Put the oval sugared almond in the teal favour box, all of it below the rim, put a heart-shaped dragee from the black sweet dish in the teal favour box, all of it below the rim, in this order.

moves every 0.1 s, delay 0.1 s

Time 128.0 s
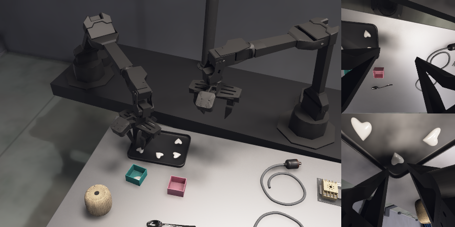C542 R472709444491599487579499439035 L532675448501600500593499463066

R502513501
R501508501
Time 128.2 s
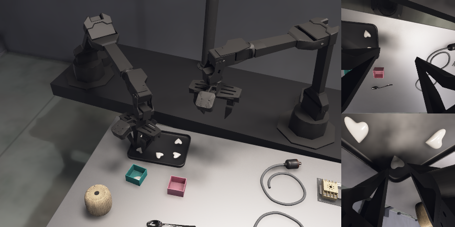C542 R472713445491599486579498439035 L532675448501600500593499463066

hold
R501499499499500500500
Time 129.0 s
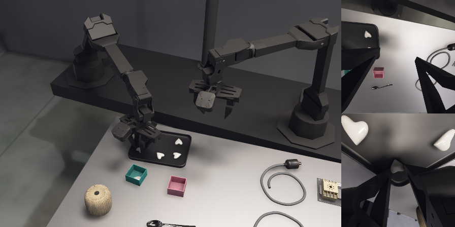C542 R472715445491599486579498439025 L532675448501600500593499463066

hold
R504480496496500498500
R505465493494499497500
R504453492492497497500
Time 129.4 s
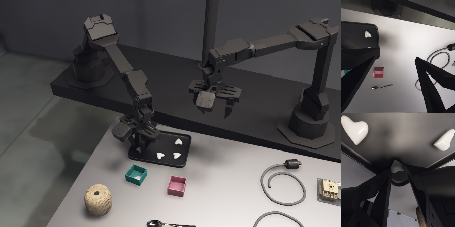C542 R472715445491599486579499439024 L532675448501600500593499463066

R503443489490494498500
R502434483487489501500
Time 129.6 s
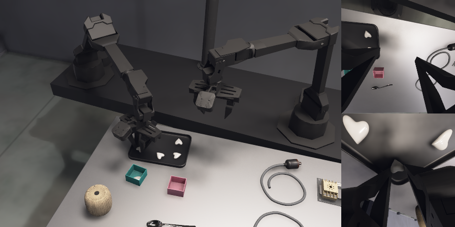C542 R472712444491598484581498441025 L532675448501600500593499463066

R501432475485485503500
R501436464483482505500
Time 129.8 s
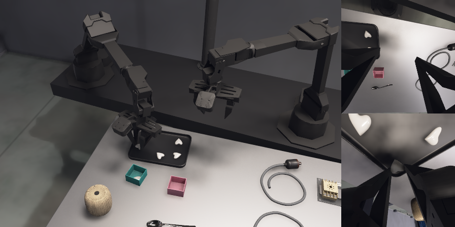C542 R472706442490597479585498447025 L532675448501600500593499463066

R501443453482481505497
R501459445483480506500
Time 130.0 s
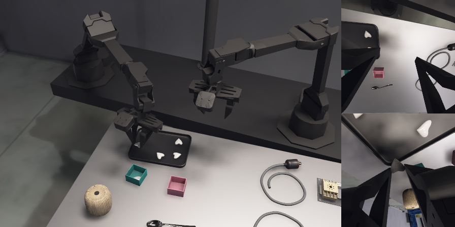C542 R473698436490595470590496457025 L532675448501600500593499463066

R498484442486481508500
R497506450487482508500
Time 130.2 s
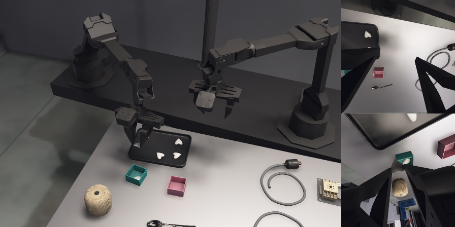C542 R473694427490592462595497468024 L532675448501600500593499463066

R498517461488484507500
R500517474490488504500
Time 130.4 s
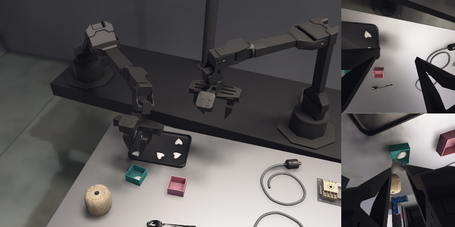C542 R472698421490589456597500476024 L532675448501600500593499463066

R501514485493492502500
R500509493
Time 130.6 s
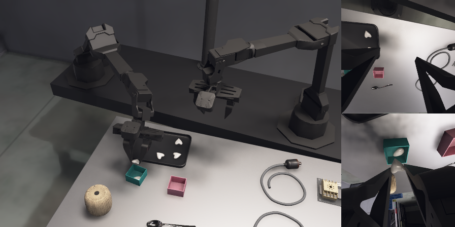C542 R473701418491587452598501482024 L532675448501600500593499463066

hold
hold
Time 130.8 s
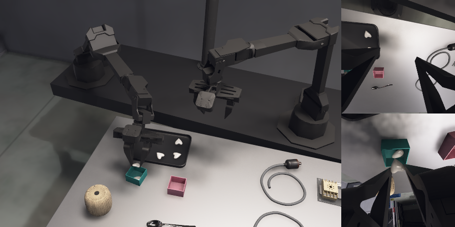C542 R473703418491587452599501483024 L532675448501600500593499463066

hold
hold
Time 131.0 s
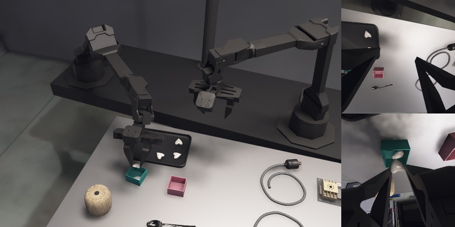C542 R473703418491587452599501483024 L532675448501600500593499463066

R500500498
R501505498
R501512498498500500500
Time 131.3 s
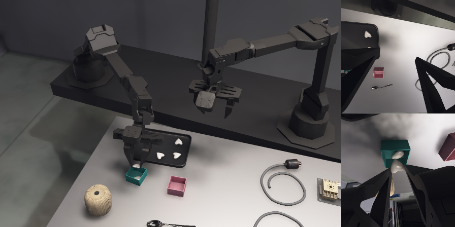C542 R473704417491587451599501483024 L532675448501600500593499463066

R501515499
R502512499
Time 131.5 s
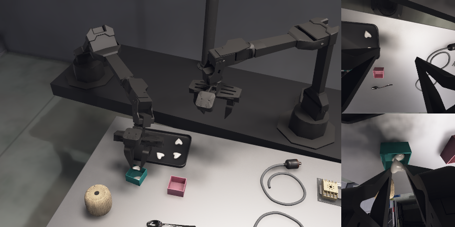C542 R473707417491587451599501483024 L532675448501600500593499463066

R502507499498499500500
hold
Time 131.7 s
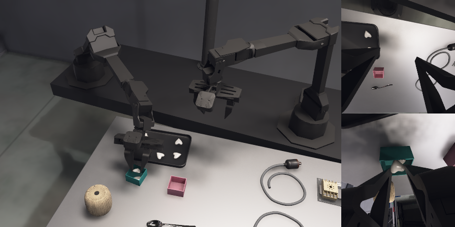C542 R473710417491587451599501483024 L532675448501600500593499463066

R502497499
hold
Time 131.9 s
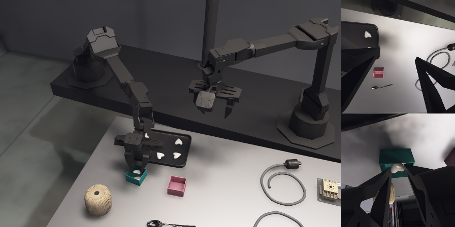C542 R473710417491587451599501483024 L532675448501600500593499463066

hold
R501483497497500498500
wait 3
R501482497497500499504
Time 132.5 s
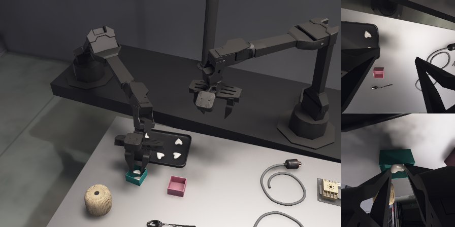C542 R473710417491587451599501483024 L532675448501600500593499463066

hold
R501481497
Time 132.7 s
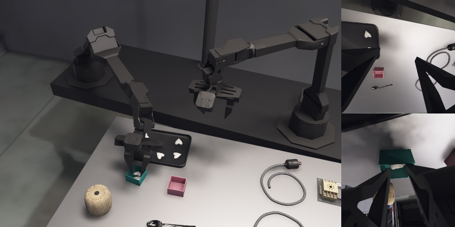C542 R473710418491587451599501483028 L532675448501600500593499463066

R503470495496499498500
R505455494494499496500
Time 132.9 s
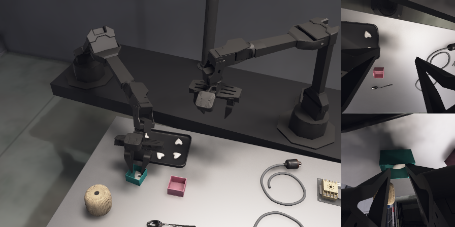C542 R473710418490587451599502483028 L532675448501600500593499463066

R504442496493499496500
R501431502
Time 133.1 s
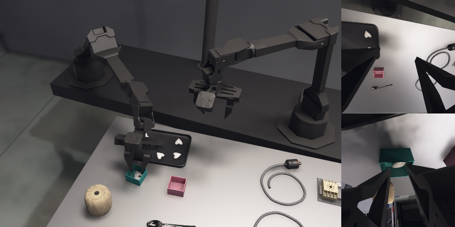C542 R473709417491587451599501484028 L532675448501600500593499463066

R494422514
R487420529494500497500
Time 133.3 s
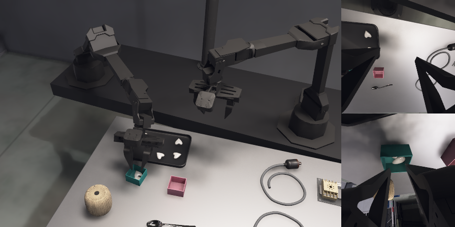C542 R472702418491586450599501484028 L532675448501600500593499463066

R483431541
R482442545495500497522
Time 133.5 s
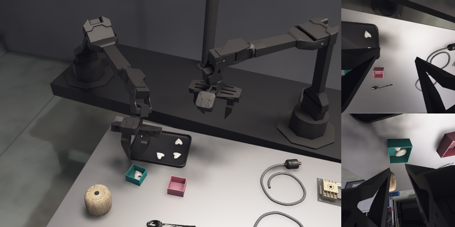C542 R470695424491586450599501484028 L532675448501600500593499463066

R485453539495500497500
R489462530
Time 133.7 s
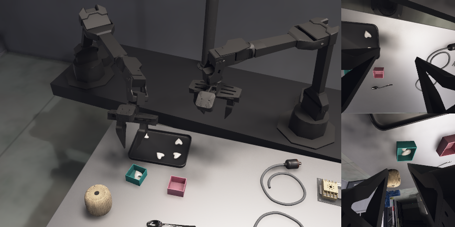C542 R467691431492586450599500483050 L532675448501600500593499463066

R493468519
hold
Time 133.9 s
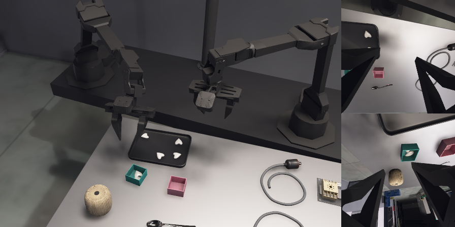C542 R466690434492586450599500483050 L532675448501600500593499463066

hold
hold
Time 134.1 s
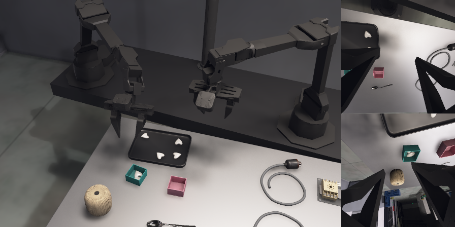C542 R465689436492586450599500483050 L532675448501600500593499463066

hold
hold
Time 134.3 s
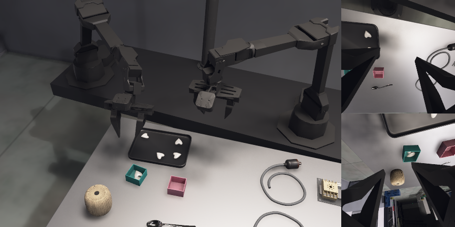C542 R465689436491586450599500483050 L532675448501600500593499463066

R500475500
hold
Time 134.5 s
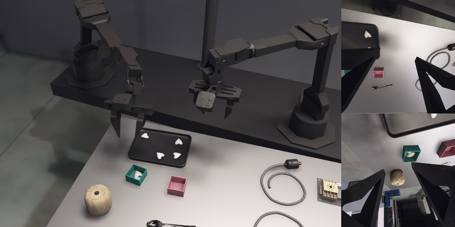C542 R465689436491586450599500483050 L532675448501600500593499463066

hold
hold
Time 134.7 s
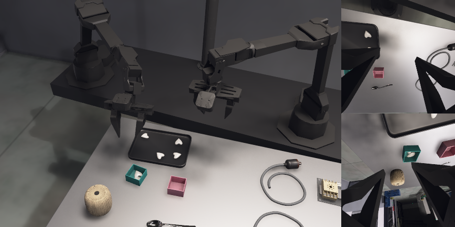C542 R465689436492586450599500484050 L532675448501600500593499463066

hold
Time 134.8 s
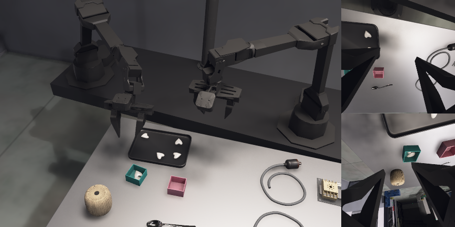C542 R465689436492586450599500484050 L532675448501600500593499463066

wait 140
R501477499496500498500
done
